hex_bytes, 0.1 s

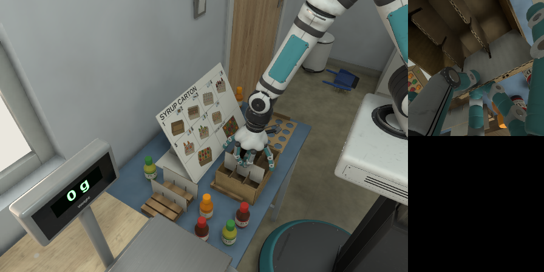R 146 741 658, -11 99 -6, -51 -11 -85, 0, tips 0 -6 145, 89 -29 145, 6 7 148, -5 7 147, -90 -30 145. Base. Camera 870, 1 69 73, 100 -1 0

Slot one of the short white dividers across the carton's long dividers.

80E7EE87F800800800ECC800800800800800800800800800800800800800800800800800800
